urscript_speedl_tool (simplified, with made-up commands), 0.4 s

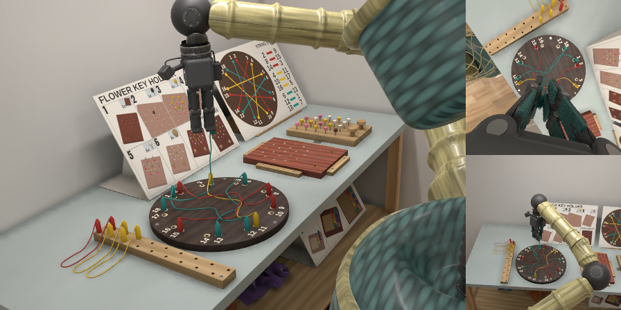R -90 374 1080, 1 100 -1, -20 1 98, 11. Camera 618, -3 39 92, 100 6 0

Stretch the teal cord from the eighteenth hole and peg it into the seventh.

speedl(in_tool([-0.179, 0.118, 0.072, 0.00, 0.00, 0.46]), a=5)
rq_move(255)
